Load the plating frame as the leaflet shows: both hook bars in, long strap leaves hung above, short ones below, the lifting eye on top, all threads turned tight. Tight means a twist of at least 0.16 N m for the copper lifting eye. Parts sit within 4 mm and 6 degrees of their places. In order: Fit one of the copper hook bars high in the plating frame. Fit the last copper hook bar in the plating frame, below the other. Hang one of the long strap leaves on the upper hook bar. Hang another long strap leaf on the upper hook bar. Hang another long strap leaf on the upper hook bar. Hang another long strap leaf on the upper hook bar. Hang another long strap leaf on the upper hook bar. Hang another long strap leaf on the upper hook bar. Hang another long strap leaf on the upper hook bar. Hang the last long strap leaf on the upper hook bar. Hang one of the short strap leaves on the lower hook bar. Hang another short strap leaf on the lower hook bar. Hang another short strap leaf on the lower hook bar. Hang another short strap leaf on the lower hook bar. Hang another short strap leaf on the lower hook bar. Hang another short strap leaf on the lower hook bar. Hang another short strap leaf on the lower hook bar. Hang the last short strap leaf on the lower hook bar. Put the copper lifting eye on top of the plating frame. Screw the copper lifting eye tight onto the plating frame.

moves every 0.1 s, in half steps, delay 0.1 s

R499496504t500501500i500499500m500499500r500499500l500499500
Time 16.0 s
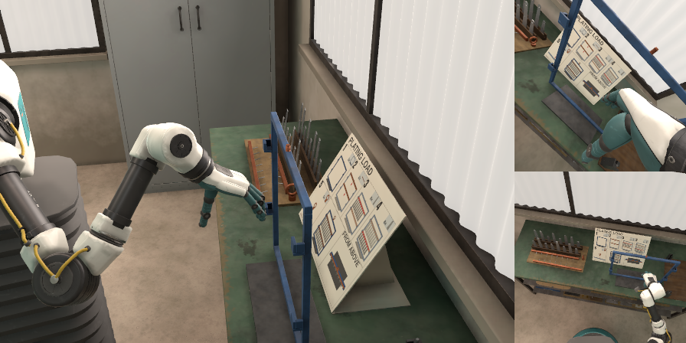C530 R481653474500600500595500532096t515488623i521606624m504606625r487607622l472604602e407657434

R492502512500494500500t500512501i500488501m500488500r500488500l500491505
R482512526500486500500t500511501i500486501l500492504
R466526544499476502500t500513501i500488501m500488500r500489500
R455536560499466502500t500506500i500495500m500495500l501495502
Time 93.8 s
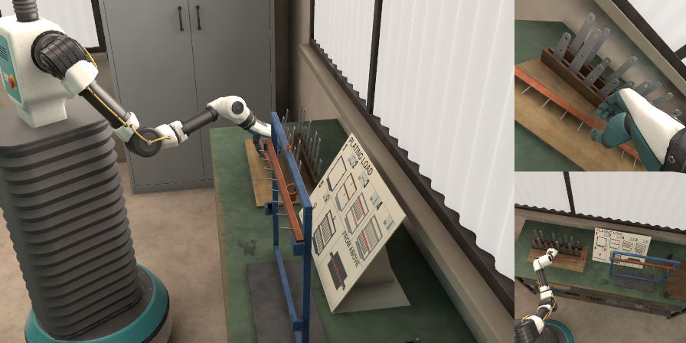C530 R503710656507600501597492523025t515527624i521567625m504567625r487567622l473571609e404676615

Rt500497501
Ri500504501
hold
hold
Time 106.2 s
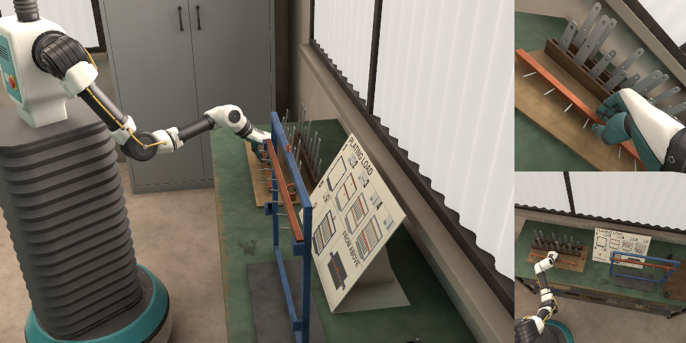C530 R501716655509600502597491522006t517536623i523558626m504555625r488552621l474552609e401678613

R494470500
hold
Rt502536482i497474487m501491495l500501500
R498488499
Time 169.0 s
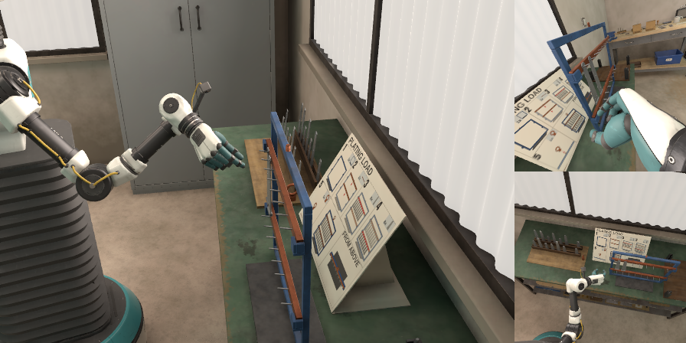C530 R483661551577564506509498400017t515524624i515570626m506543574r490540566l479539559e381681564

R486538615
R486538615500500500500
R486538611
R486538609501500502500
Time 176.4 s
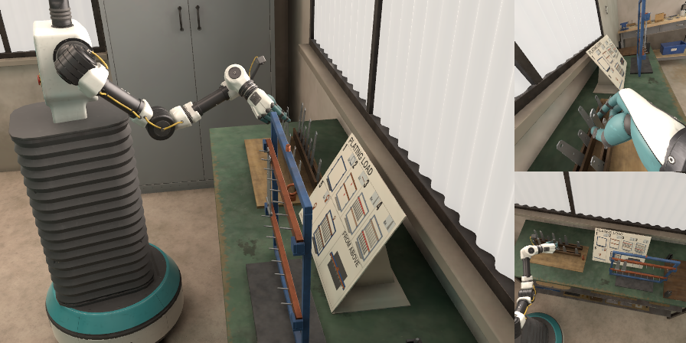C530 R519673650575565506509498400008t515530624i516563626m506544567r490541559l478540554e410679658

R471398456501500496500
R476428420500500494500
R478456391500500492500
R482470380500500492500
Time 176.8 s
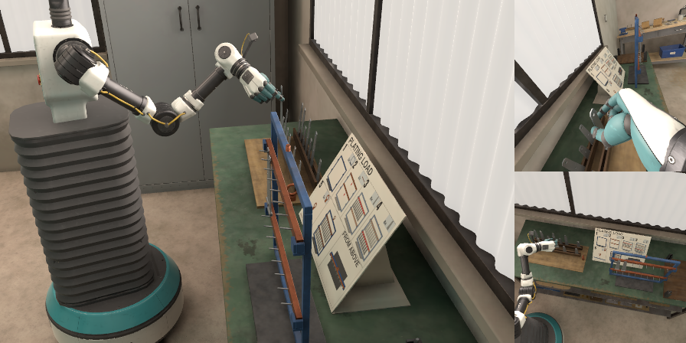C530 R513653642577564506509498400008t515530624i516563626m506544567r490541559l478540554e415676654

R482470378501500490500
R482472380501500490500
R481472384500500492500
R482472386500500492500
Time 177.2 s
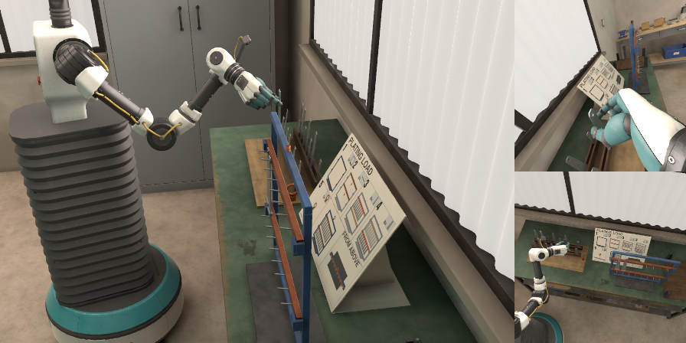C530 R511648618580559507510498400008t514530624i516563626m506544567r490541559l478540554e415679631

R484474401500500492500
R488480430
R491486460
Rt502506498
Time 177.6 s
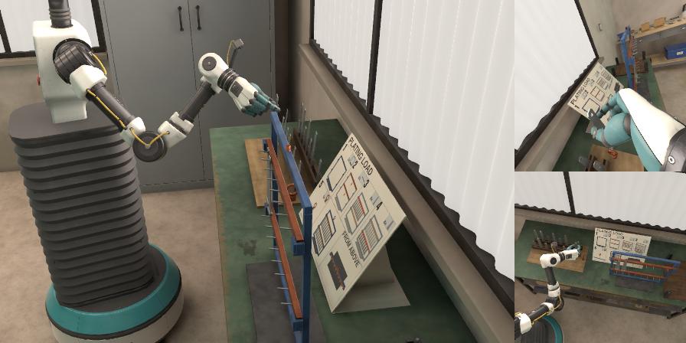C530 R508644598583555507510498401008t514530624i516563626m506544567r490541559l478540554e412676605

hold
R498496501
hold
hold
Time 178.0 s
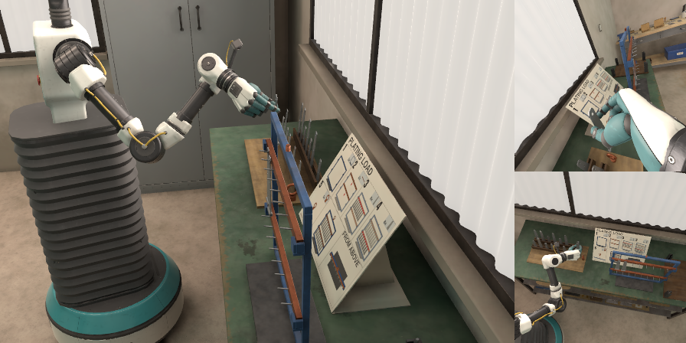C530 R508644596583555507510498401008t515530624i516563626m506544567r490541559l478540554e411675602

R498496501501500498500
hold
hold
hold
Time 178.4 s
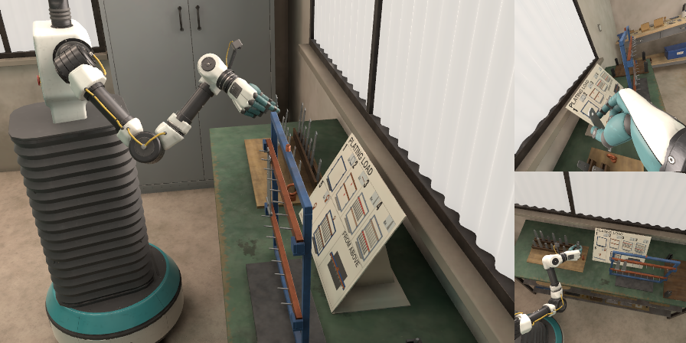C530 R508644596584554507510499400008t515530624i516563626m506544567r490541559l478540554e411675602

hold
B499499500
B496496500
B492491500
B488487500
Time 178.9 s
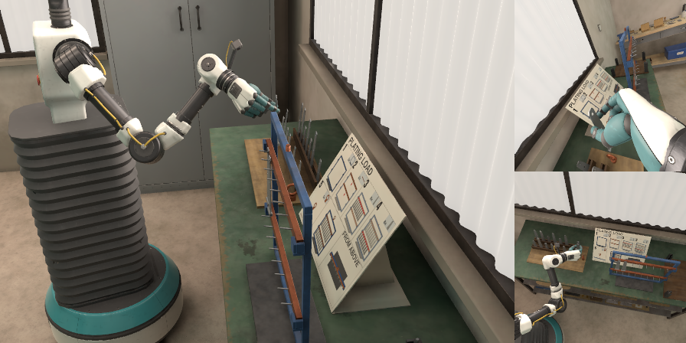C530 R508644595583555507510498400008t515530624i516563626m506544567r490541559l478540554e410675601

B483483500
B479478500
B476474500
B473472500
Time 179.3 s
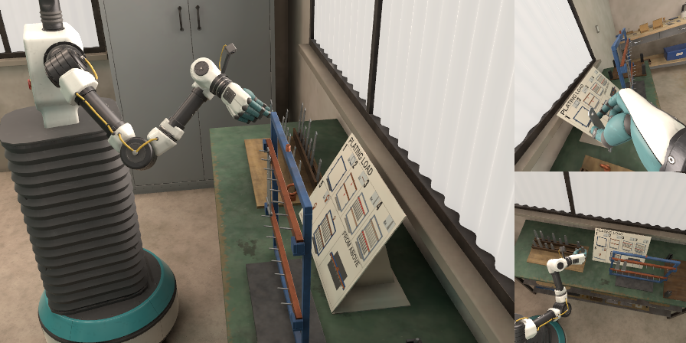C530 R503644585584554507510498400008t515530624i516563626m506544567r490541559l478540554e406675591

R498496501 B471470500
B469467500
B468466500
B468466500
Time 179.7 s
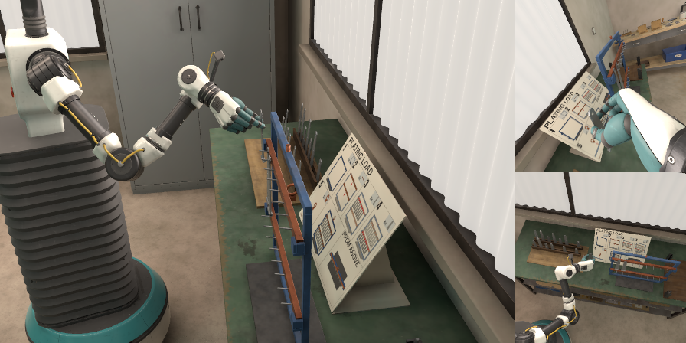C530 R496644568584554507510499400008t515530624i516563626m506544567r490541559l478540554e400675575

B467465500
B467465500
B469467500
B471469500
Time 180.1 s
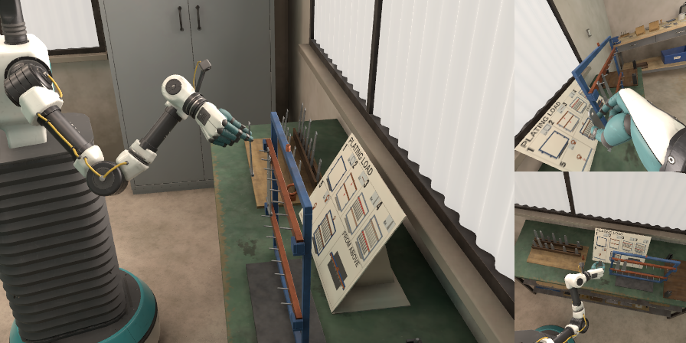C530 R488644549584554507510499400008t515530624i516563626m506544567r490541559l478540554e392675557

B473471500
B475474500
Rt500505499i500493498 B478478500
B483482500
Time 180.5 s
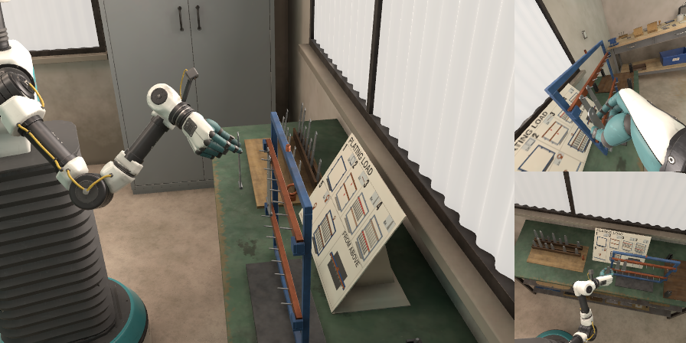C530 R482644534584554508510499400008t515530624i516563626m506544567r490541559l478540554e385675541

B487486500
B491490500
B495494500
hold
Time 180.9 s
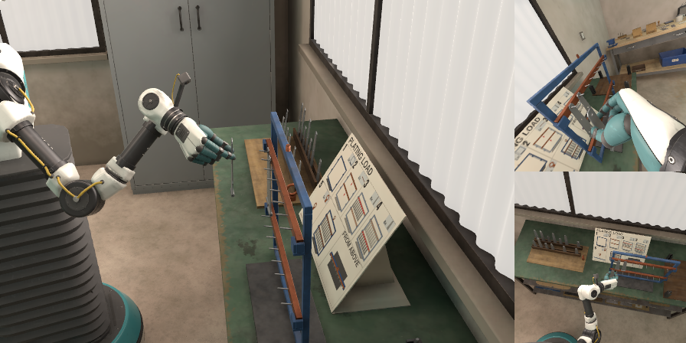C530 R479644527584554508510499400008t515530624i515562626m506544567r490541559l478540554e382675533

hold
hold
hold
hold
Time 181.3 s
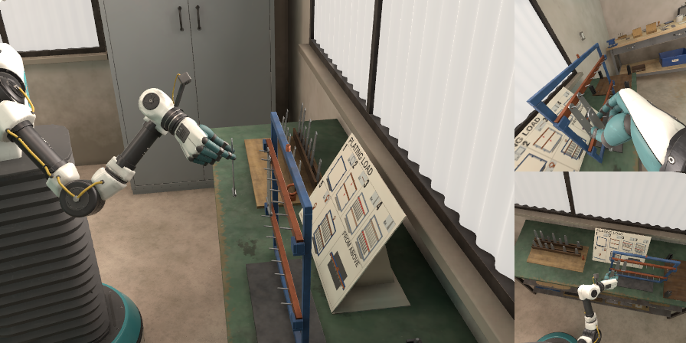C530 R479644527584554507510499400008t515529624i515562626m506544567r490541559l478540554e382675533

R507496477
R518496455
R529498429
R536498415
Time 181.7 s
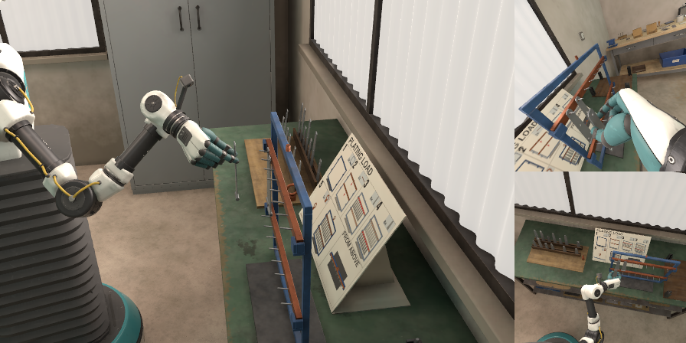C530 R482644521584554507510499400008t515529624i515562626m506544567r490541559l478540554e381673528

R540498408
R542496410500502500500
R543500432
R544502459
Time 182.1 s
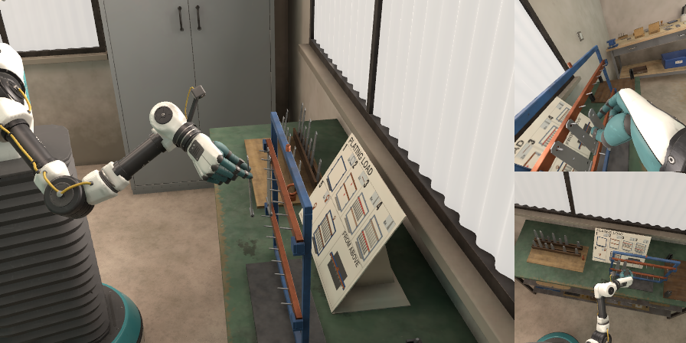C530 R490644503583555507509499400008t515529624i515562626m506544567r490541559l478540554e380665517

R532504484500500500500
R517500499
R503496503
hold
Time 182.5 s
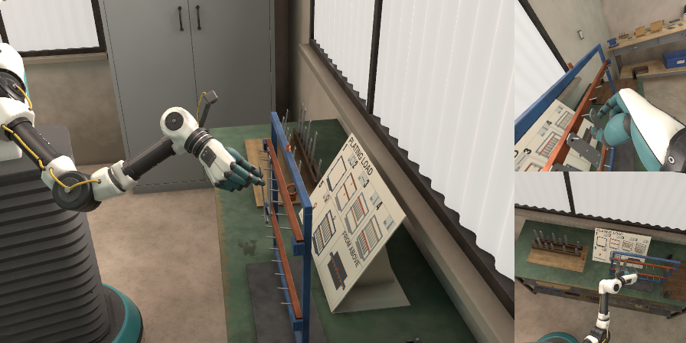C530 R496646500583555507509499400008t515529624i515562626m506544567r490541559l478540554e385663521

hold
hold
hold
hold
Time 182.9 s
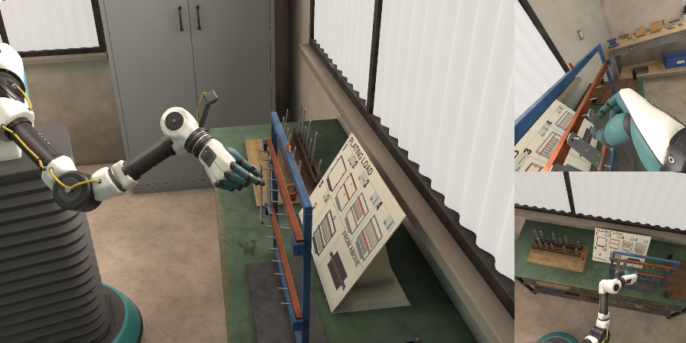C530 R496646500583555507509499400008t515529624i515562626m506544567r490541559l478540554e385663521

hold
R503498503
R511500503
R518500503
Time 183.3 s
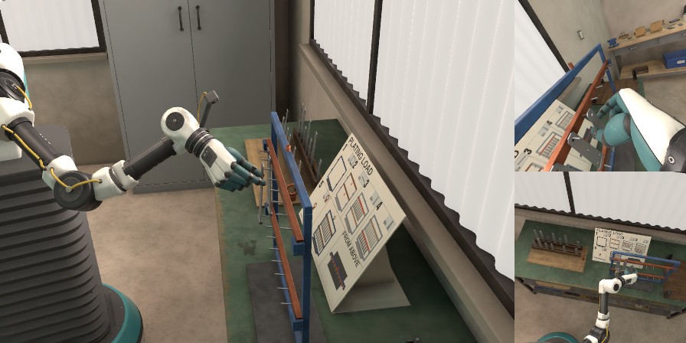C530 R496646500583555507509499400008t515529624i515562626m506544567r490541559l478540554e385663522

R515500505
R507498504498500499500
R499496502
hold
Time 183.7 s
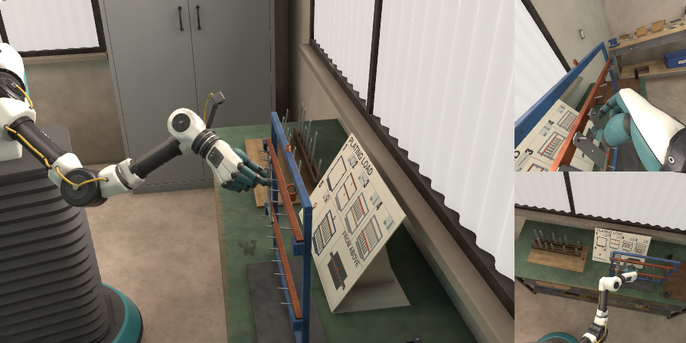C530 R500647500583555507509498400008t515530624i515562626m506544567r490541559l478540554e388663525

hold
R508500502
R515504505
R513502504
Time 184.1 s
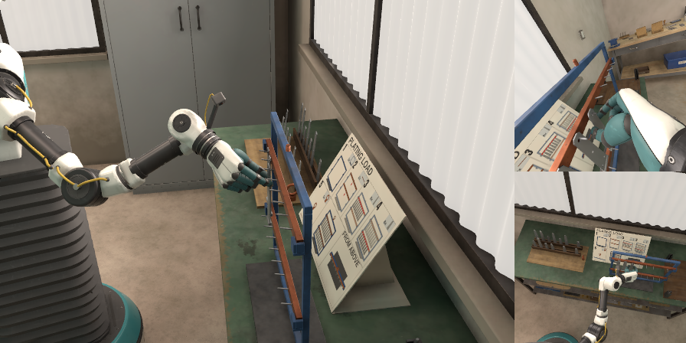C530 R501647500583555507509498400008t515529624i515562626m506544567r490541559l478540554e388663526

R503496503500500500500
hold
hold
hold
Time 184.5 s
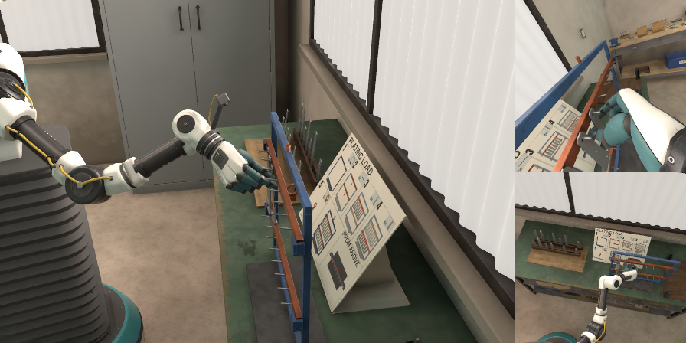C530 R502648501583555507509498400008t515529624i515562626m506544567r490541559l478540554e390663528

Rt501504499i501496498
R498496501t500501500i500499500
Rt500499500i500501500
Rt500497500i500503500
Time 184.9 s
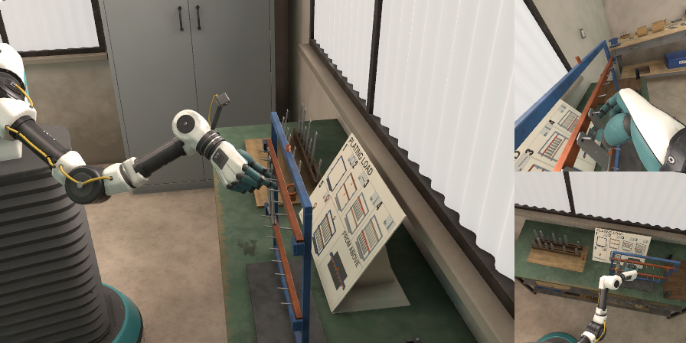C530 R502648501583555507509498400009t515529624i515563626m506544567r490541559l478540554e390663528

Rt500495500i500505500
Rt500494500i499506500m500500502r500500502l500500502
Rt500498500m500499504r500499505l500499504
Ri500502500
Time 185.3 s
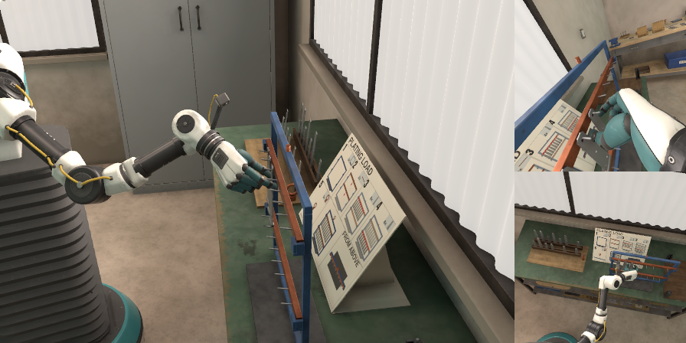C530 R502648501583555507509498400017t514524624i515569626m506544568r490541560l478540555e390663528

R494496500m500499504r500499504l501499504
R475492499i500499500m500500502l501500502
R455490497m500500502r500500502
R434488499m500501502
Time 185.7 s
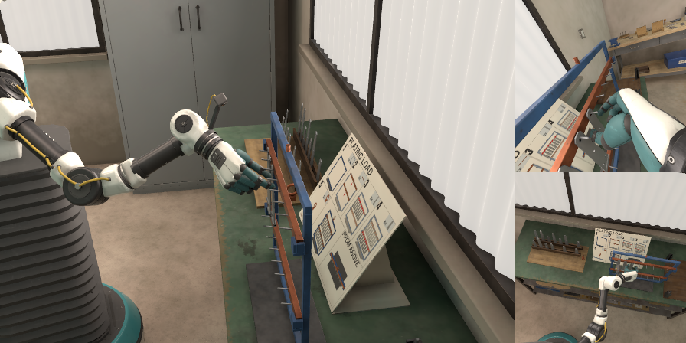C530 R500647500583555507509498400017t515524624i515570626m506543572r490540565l479539559e389663527

R426492509499500502500
R444504542501500504500
R469522576500500508500
R487534605499500510500
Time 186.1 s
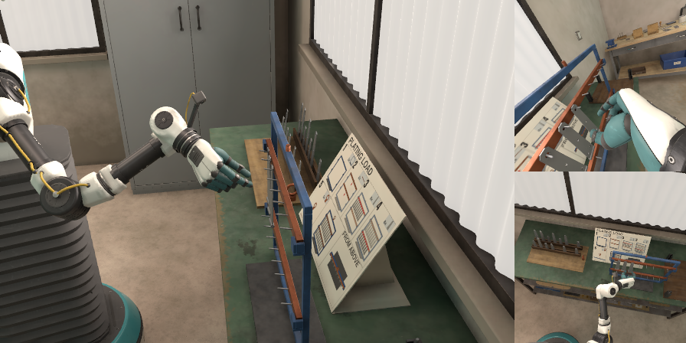C530 R488648504582556507509498400017t515524624i515569626m506543574r490540566l479539559e379664516

R493538615499500510500
R493538615499500510500
R490540612499500510500
R488540611499500510500
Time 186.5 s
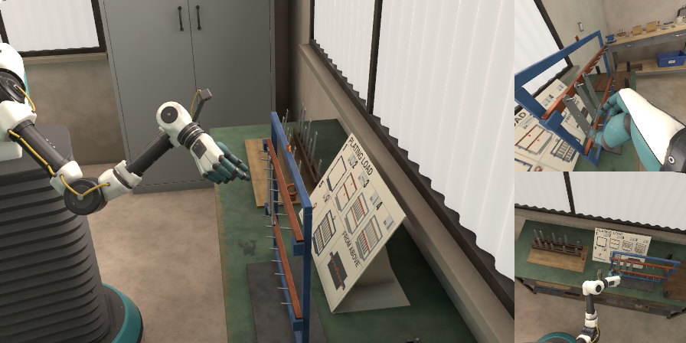C530 R487656526578562506509498400017t515524624i515569626m506543574r490540566l479539559e383675535

R489540614499500510500
R491538614499500510500
R491538614499500510500
R490540612499500510500
